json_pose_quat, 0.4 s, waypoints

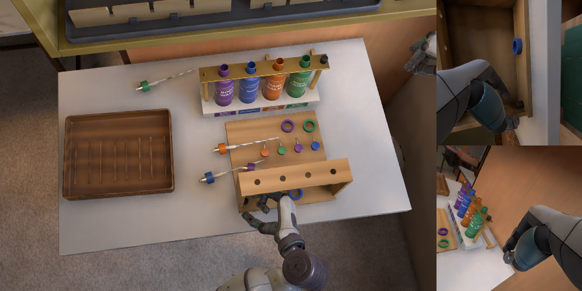R 737 -470 269, 23 20 -95, 71 64 31, 0, tips 19 47 152, 28 62 154, 9 55 85. L 482 -44 56, 44 69 -58, -85 53 -2, 24, tips 22 -27 153, 22 -88 155, 9 -54 93. Base. Camera 263 77 1195, 33 -4 -94, -13 -99 0
{"right": {"position": [0.737, -0.470, 0.269], "rotation": [0.066, 0.401, 0.903, 0.141], "gripper": 0.000, "thumb": [0.019, 0.047, 0.152], "index": [0.028, 0.062, 0.154], "middle": [0.009, 0.055, 0.085]}, "left": {"position": [0.482, -0.044, 0.056], "rotation": [0.406, -0.433, 0.776, 0.215], "gripper": 0.024, "thumb": [0.022, -0.027, 0.153], "index": [0.022, -0.088, 0.155], "middle": [0.009, -0.054, 0.093]}, "base": [0.000, 0.000, 0.000]}

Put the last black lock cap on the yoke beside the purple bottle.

{"right": {"position": [0.738, -0.470, 0.269], "thumb": [0.021, 0.050, 0.151], "index": [0.027, 0.066, 0.155]}, "left": {"position": [0.496, -0.025, 0.041], "index": [0.022, -0.088, 0.154]}}
